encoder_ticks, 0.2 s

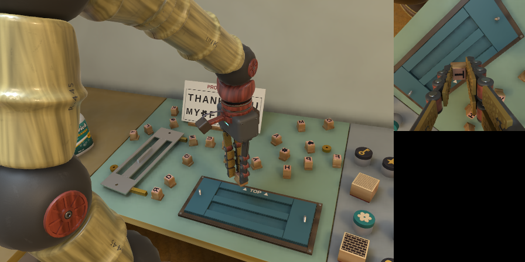R joints 29 -14 26 119 1 49 28, 357 -180 121, 0 1 -100, 85 53 0, 21. Torso joints 132. Base. Camera -248 -199 675, 81 14 -57, 10 -99 -11
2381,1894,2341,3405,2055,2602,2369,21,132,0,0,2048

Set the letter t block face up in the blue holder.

2462,1927,2347,3376,2045,2590,2570,19,132,0,0,2048
